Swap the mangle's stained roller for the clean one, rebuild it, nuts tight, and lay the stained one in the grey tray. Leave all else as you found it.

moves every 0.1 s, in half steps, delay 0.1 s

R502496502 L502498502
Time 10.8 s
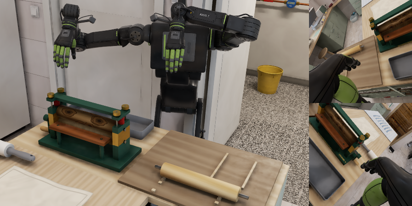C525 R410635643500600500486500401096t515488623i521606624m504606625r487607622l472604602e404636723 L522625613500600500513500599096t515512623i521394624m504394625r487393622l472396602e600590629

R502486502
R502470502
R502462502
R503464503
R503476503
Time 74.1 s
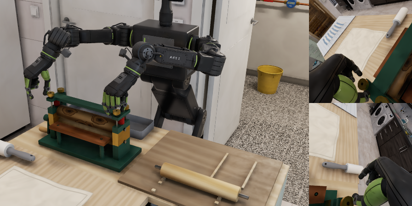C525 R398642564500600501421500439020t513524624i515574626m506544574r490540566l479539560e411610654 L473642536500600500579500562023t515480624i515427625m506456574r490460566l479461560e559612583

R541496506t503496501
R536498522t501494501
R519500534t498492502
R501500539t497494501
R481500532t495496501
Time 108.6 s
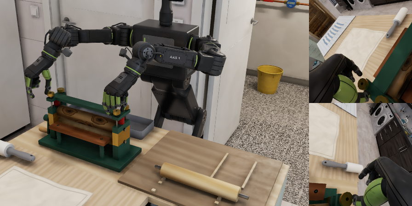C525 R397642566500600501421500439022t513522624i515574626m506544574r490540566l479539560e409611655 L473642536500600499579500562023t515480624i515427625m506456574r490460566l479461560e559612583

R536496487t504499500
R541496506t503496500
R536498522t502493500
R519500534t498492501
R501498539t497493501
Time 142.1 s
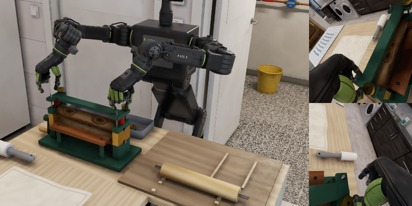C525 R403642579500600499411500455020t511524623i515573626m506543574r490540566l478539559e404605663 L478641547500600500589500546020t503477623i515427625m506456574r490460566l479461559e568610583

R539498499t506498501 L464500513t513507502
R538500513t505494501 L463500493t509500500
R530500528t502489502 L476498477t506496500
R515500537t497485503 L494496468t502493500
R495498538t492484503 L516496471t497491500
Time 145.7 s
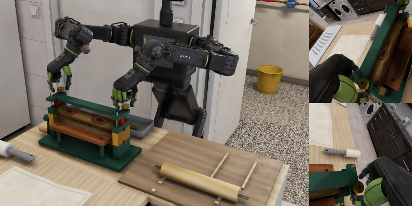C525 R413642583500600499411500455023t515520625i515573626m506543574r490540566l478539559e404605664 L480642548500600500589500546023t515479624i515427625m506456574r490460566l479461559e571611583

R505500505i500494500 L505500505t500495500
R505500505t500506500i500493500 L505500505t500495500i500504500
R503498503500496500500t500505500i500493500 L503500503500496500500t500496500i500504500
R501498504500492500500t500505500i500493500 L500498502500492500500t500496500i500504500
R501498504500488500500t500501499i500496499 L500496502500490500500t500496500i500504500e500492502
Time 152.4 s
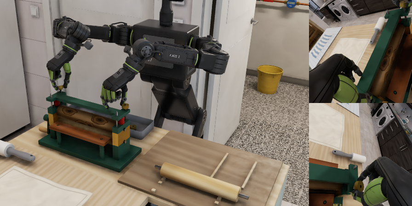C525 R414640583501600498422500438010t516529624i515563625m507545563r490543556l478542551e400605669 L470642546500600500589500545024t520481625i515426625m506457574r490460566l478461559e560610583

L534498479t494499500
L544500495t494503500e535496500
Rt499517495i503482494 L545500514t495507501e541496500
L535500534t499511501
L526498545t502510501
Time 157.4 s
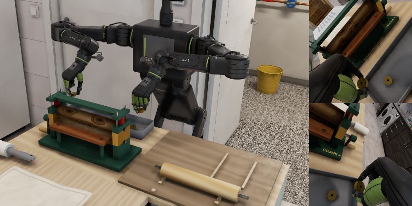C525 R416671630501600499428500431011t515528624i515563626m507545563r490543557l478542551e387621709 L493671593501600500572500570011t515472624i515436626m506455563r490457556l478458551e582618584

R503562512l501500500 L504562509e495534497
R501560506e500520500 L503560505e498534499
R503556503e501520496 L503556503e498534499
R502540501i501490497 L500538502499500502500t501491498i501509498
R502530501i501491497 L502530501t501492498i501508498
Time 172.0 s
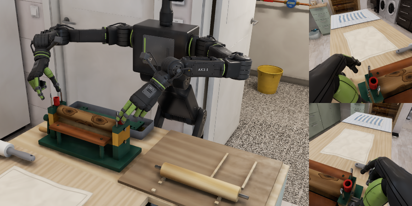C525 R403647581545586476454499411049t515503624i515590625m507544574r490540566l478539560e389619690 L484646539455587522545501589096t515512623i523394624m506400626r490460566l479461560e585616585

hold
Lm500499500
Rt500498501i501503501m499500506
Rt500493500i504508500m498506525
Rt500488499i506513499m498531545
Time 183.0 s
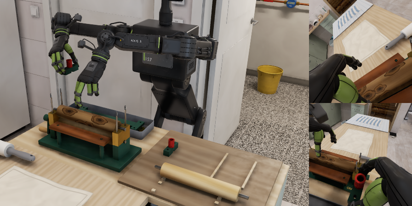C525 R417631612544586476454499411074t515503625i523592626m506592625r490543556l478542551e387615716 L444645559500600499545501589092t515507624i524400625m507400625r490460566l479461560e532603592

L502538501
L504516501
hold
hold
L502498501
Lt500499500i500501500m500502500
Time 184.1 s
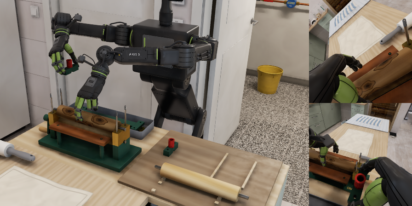C525 R417631612544586476454499411074t515503625i523592626m506592625r490543556l478542551e387615716 L444659559500600499545501589079t515501625i524407625m506406625r490460566l479461560e533610590

L504524501t500496500i500505500m500505500
L502512501t500496500i500505500m500505500
Lt500496500i500505500m500505500
Rt501533496m501484498 Li500505500m500505500
Lt500496500i500505500m500505500
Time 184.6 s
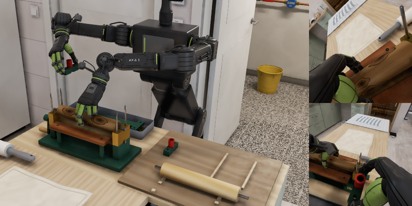C525 R417631612544586476454499411074t515503625i523592626m506592625r490543556l478542551e387615716 L444663559500600499545501589065t515495625i524415625m506414625r490460566l479461560e533612590

Lt500496500i500505500m500505500
L504498501i500505500m500505500
Lt500496500i500505500m500505500
Lt500496500i500505500m500505500
Lt500496500i500505500m500505500
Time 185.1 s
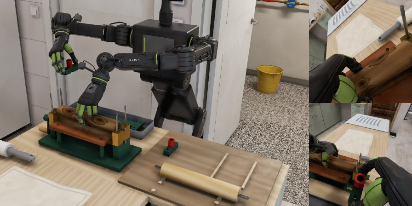C525 R417631612544586476454499411074t514503624i524592626m507592625r490543556l478542551e387615716 L444663559500600499545501589053t515490625i524422625m506421625r490460566l479461560e533612590

Lt500496500i501500500m500500501
Rt503533496i498483500m499484498 Lt500496500i500499500m500499500
Lt500495500
Lt500495500
Lt500495500
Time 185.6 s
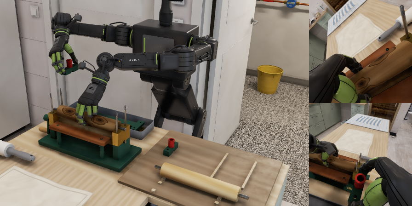C525 R417631612544586476454499411074t515503624i523592626m506592625r490543556l478542551e387615716 L444663559500600499545501589047t515483625i524421626m506421625r490460566l479461560e533612590

Lt500498500i500502500m500502500
Lt501481496i499511498m500510497r500500498l500500498
Lt503465489i498519496m499518495r500500497
Lt504456483i498523495m499522493l501500497
Li498522495r500500497
Lt505457483i498524494m499523493r500500497l501499497
hold
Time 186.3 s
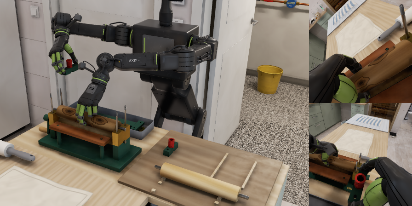C525 R417632612544586476454499411074t515503624i523592626m506592625r490543556l478542551e387615716 L444663559500600499545501589042t515480624i523423625m506423625r490460562l479461557e533612590

Lr500500497l500500498
Lt504457483m500523492l500500498
L504492501r500499497l500500498
hold
Ll500499498
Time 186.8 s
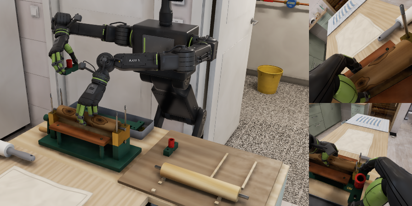C525 R417632612544586476454499411074t515503624i523592626m506592625r490543556l478542551e387615716 L444663559500600499545501589042t515480624i524423625m507423625r490459558l479460553e533612590

L502492501
Lr499499499
hold
L502474501e497482505
L502450501r500499499l500499499
L504422501
L505410503
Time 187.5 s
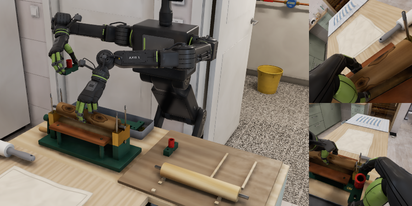C525 R417631612544586476454499411074t515503624i523592626m506592625r490543556l478542551e387615716 L444657559499600499545501589042t515480624i524423625m507423625r490458556l478458551e533607590

L502402501
L502404501
L508410500500498500500e488460517
L516418498500496500500e496460516
L532438496500490500500e512468507
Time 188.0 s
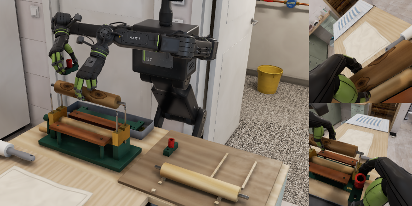C525 R417632612544586476454499411074t515503624i523592626m506592625r490543556l478542551e387615716 L445633559500600499545501589042t515480624i524423625m507423625r490458556l478458551e532596594

L554458493500484500500e532476496
L580476488500478500500e556484486
Rt504533497 L599488485500470500500e570486483
L615494484500464500500
L627494481500460500500
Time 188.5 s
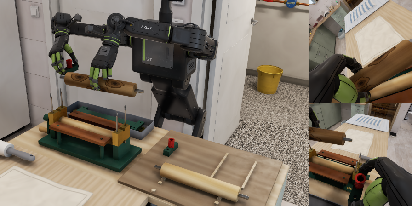C525 R417632612544586476454499411074t515503624i523592626m506592625r490543556l478542551e387615716 L463626556499600499526501597042t515480624i524423625m507423625r490458556l478458551e548592590

L633492479500460500500
L635494479502458500500e587496495
Rt501534496 L635496481502458500500e585496502
L635494481500458498500e583502504
L635498479500458498500e582508506
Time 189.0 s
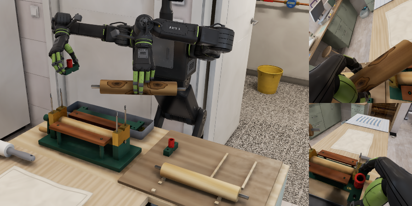C525 R417632612544586476454499411074t516503624i523592626m506592625r490543556l478542551e387615716 L499627551499600499487501599042t515480624i524423625m507423625r490458556l478458551e573592589

L635500479502458500500e581512511
L633512479502458500500e578518514
L631520480500458498500e577518518
L629530480500460498500e574512523
L623540482500462500500e570520524
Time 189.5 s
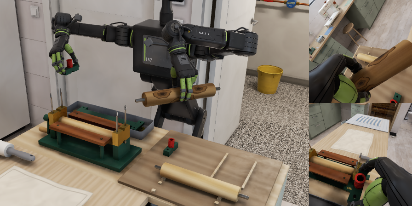C525 R417631612544586476454499411074t516503624i523592626m506592625r490543556l478542551e387615716 L535631545500600499450500587042t515480624i524423625m507423625r490458556l478458551e596596593

Rt501533496 L619550483500464500500e563532521
L615558484502464500500e557538521
L612564485501464498500e550540520
L605568484500466498500e547542521
L594562487500470500500e538536519
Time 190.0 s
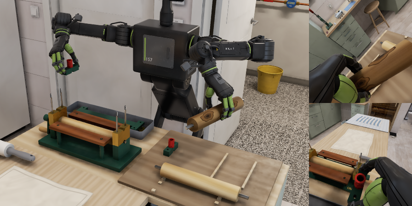C525 R418631612544587476454499411074t515503624i523592626m506592625r490543556l478542551e387615716 L567648540500600500424500565042t515480624i524423625m507423625r490458556l478458551e612606600

L580556490500474500500e529526517
L562554493500480498500e519522512
L546558495500486498500e515520509
L528564497500490500500
L515568500
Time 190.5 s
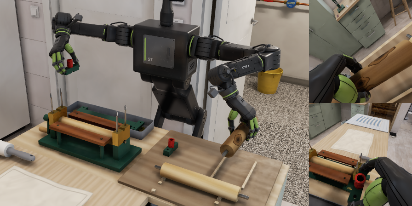C525 R418631612544587476454499411074t515503624i523592626m506592625r490543556l478542551e387615716 L585666537500600500413500548042t515480624i524423625m507423625r490458556l478458551e617613603

L505566503498498500500
L501562504
Rt500533496i500484500 L499546502
L497530503
L497518505
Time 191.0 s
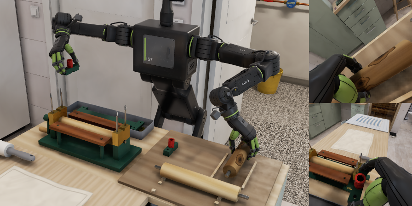C525 R418631612544587476454499411074t514503624i523592626m506592625r490543556l478542551e387615716 L586684536500600500412500547042t515480624i524423625m507423625r490458556l478458551e616618602

L499514504
L500508502
Rt503533496
Lt505457482r500499500
hold
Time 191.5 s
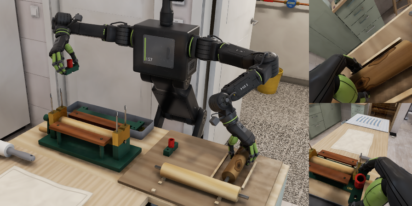C525 R418631612544587476454499411074t513503624i524592626m507592625r490543556l478542551e387615716 L586687536500600500412500547042t515480624i524423625m507423625r490457556l478458551e616619601

Rt504533497 L499498502t505460485i498521495m499521493
Lt502481496i499510499m499510498
L501496504t500501500i500499500m500499500r500501500
L501496504t500503500i500497500m500498500
L500496502t500504500i500496500m500496500
L500494502t500514499i500487500m500487500r500501502l500501501
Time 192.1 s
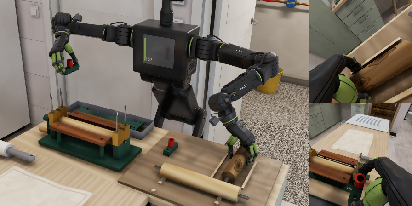C525 R418631612544587476454499411074t515503624i524592626m507592625r490543556l478542551e387615716 L586687537500600500412500547048t515484624i524421625m507421625r490458556l478458551e616619601

Lt500520499i500484500m500483500r500501506l501502505
L501480504t500514500i500490500m500490500r500501506l500502504
L500462502t500505500r500501504l501501506
L500444500r500500502l500501504
L498434500500502500500t500498500r500500502l501501504
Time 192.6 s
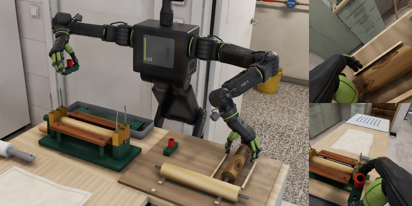C525 R418631612544587476454499411074t515503624i524592626m507592625r490543556l478542551e387615716 L586680536500600500412500547077t515500624i524407626m507407625r490460562l479461557e617617602

L490438494500510500500r500500502l500500502
L482452486500520500500r500500502
L471472476500532498500r500500502l500500501
L464486470500542498500e487488491
L453494462500550500500
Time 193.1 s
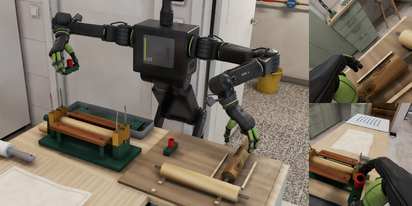C525 R418631612544587476454499411074t515503624i524592626m507592625r490543556l478542551e387615716 L580670531500600500425500566077t515499624i524407626m507408625r490460565l478461560e616614601

L445494454500560502500
Rt504534496i498484500 L442496450500564500500
L442496450498566500500
L440496449499566502500
L440494449499566502500e470496479
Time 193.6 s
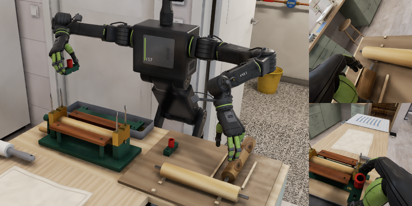C525 R418631612544587476454499411074t516503624i523592625m506592625r490543556l478542551e387615716 L565669517500600501474499597077t515499624i524407626m507408625r490460566l478461560e611614597

L438494450498566500500e463494476
L440494451498566500500
L445496454499560502500
Rt501533496 L452496458499552502500
L463502468498542500500
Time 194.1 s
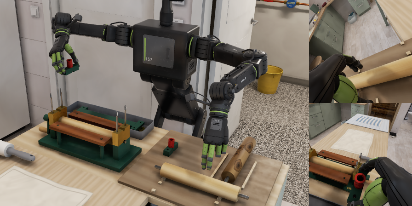C525 R417631612544587476454499411074t516503624i523592625m506592625r490543556l478542551e387615716 L549668504500600500531500595077t515499624i524407626m507408625r490459566l478461560e599615590

L471510476498534500500
L482522486498522500500
L493530496500510500500
L500524502
L500508502
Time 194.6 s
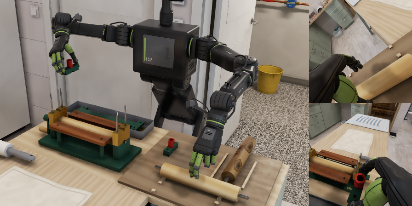C525 R417631612544587476454499411074t516503624i523592625m506592625r490543556l478542551e387615716 L545674500500600500547500588077t515499624i524407626m507408625r490459566l478461560e592619587

hold
hold
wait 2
Rt500533496i500483500 L499498502
hold
L499498504
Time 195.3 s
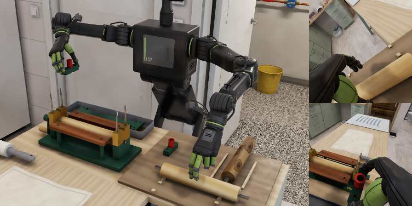C525 R417631612544587476454499411074t514503624i524592625m507592625r490543556l478542551e387615716 L545674500500600500547500588077t515499624i524407626m507408625r490459566l478461560e592620587

hold
hold
L503518503t500497500i500502500m500502500
Rt503533496 L505540503t500494500i500504500m500505500
L505548503i500504500
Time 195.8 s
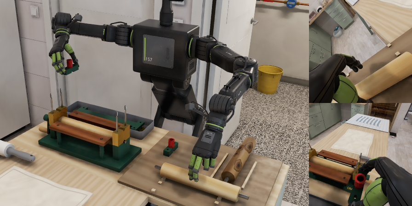C525 R417631612544587476454499411074t514503624i524592625m507592625r490543556l478542551e387615716 L545679500500600500547500588072t515497624i524409626m507409625r490459566l478461560e593622587

L503544503t500494500i500504500m500505500e496514499
L501534504t500495500i500504500m500505500
L500520502t500495500i500504500m500505500
L500508502t500495500i500505500m500505500
Lt500495500i500505500m500505500
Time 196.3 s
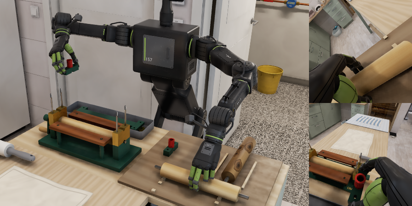C525 R417631612544587476454499411074t514503624i524592625m507592625r490543556l478542551e387615716 L545687500500600500547500588058t515489624i524415626m507417626r490459566l478461560e592624587

Lt500496500i500505500m500505500
Rt504533496i498484500 Lt500496500i500505500m500505500
Lt500496500i500505500m500505500
Li500505500m500506500
Lt500501500i500505500m500500499
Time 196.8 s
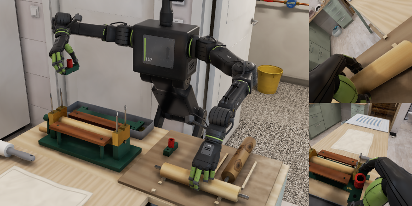C525 R417631612544587476454499411074t516503624i523592625m506592625r490543556l478542551e387615716 L545687500500600500547500588046t515485624i524423626m507424626r490459566l478461560e592624587

Lt500493500m500504499
Lt502475495i499511498m499511496r500500498l500499498
Rt501533496 Lt504459487i498518496m499519494r500500497l501500497
Lt504455483i498521494m499522492l501499497
Lt504455483i498523494m499524492r500500497l501499497
Lt504456483i498524493r500500497
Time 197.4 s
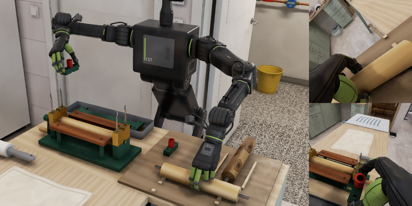C525 R418631612544587476454499411074t516503624i523592625m506592625r490543556l478542551e387615716 L546687500500600500547500588042t515481624i524425625m506425625r490459562l479460557e592624587

L500492502l500500498
L500470502r500500497l500500498
L499442502
L495412505i497523494r500499497l500499498
L492396508
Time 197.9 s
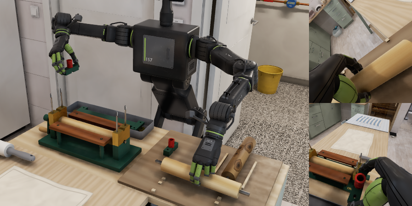C525 R418631612544587476454499411074t516503624i523592625m506592625r490543556l478542551e387615716 L545678500500600500547500588042t515482625i524425625m506425625r490459558l479460553e593621588

L483392513l500499498e497452503
L474398519r499499499
L463406526
Rt500533496i500483500 L454410530
L443404535r500499499
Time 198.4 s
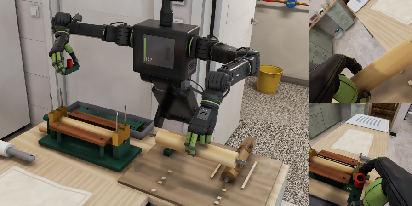C525 R418631612544587476454499411074t515503624i523592625m506592625r490543556l478542551e387615716 L537653505500600500547500588042t515482625i523425625m506425625r490458557l478459552e592609588

L434400541
L425406548e466450502
L418418553e462452503
L411434557500498500500e454460499
Rt503533497 L405450559e448466499
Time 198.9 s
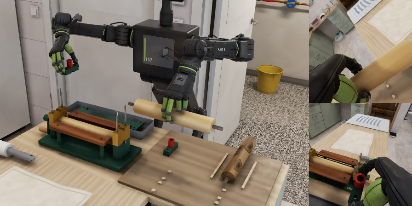C525 R417631612544587476454499411074t514503624i524592625m507592625r490543556l478542551e387615716 L516631518500600500546500589042t515482625i523425625m506425625r490457556l478459551e584597589

L400468560e444470499
L398480563e438476499
L391488568e432478500
L388492571e422480503
L384494572e413482507
